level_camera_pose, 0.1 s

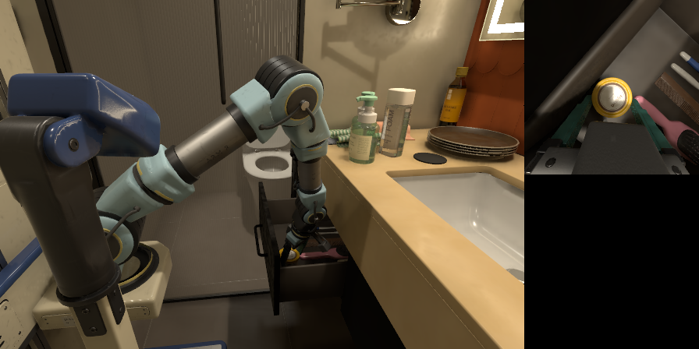R 87 623 707, -16 95 27, 76 -6 65, 70. Camera 1117, -1 42 91, 100 1 0
R522656427484595527576494565070

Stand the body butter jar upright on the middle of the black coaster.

R521655427484595527576494565067
